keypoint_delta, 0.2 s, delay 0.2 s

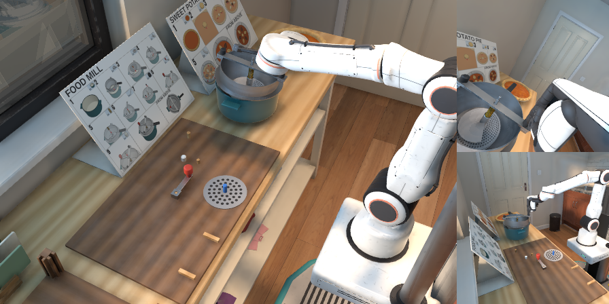R 161 803 1178, 4 93 37, 44 -35 83, 0, tips 30 62 114, 24 69 177, 8 62 105, -14 57 94, -31 55 85. Camera 999, -1 70 71, 100 1 0

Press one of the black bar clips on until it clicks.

R501485504503502492503503492t501500500i501494498m500500500r500500500l500500500
